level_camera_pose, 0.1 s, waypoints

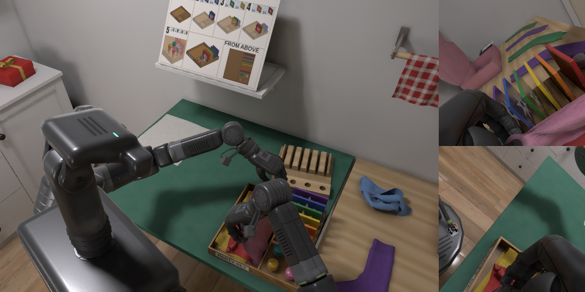R 42 847 545, 16 98 -9, -87 19 46, 0, tips 15 45 122, 22 56 125, 4 54 125, -12 49 122, -28 52 109. L 149 846 734, 23 97 -12, -85 26 45, 0, tips 16 -45 122, 22 -58 125, 4 -57 125, -12 -53 121, -28 -56 110. Base. Camera 956, -2 67 74, 100 3 0
R510712386516598491413519546000t500500500i500500500m500500500r500500500l500500500 L537712434523597488415526545000t500500500i500500500m500500500r500500500l500500500 B500500500

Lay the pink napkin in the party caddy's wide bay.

R507715388518598491414520546000t502515493i499489496m501496498l500501500 L534715435522597488414525545000t502487494i499511496m500502499r500499500
